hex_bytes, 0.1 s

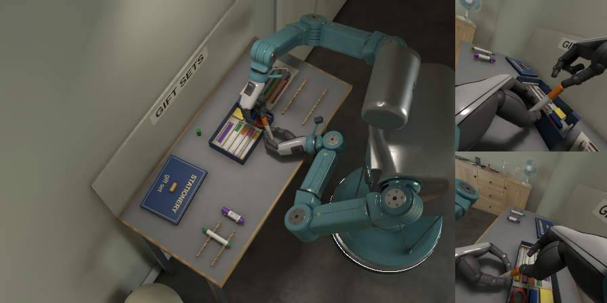R -14 1670 861, 22 94 -26, -76 -1 -65, 11, tips 16 28 124, 15 66 125, 6 43 74. L 25 1751 846, -62 34 71, 75 -1 66, 10, tips 15 -34 124, 24 -58 125, 6 -59 125. Base. Camera 1799, -6 91 41, 100 7 0

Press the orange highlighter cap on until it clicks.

8017FD83D800800800E13800800800800800800800800800800800800800800800FFF800800800800800800800800800800800800
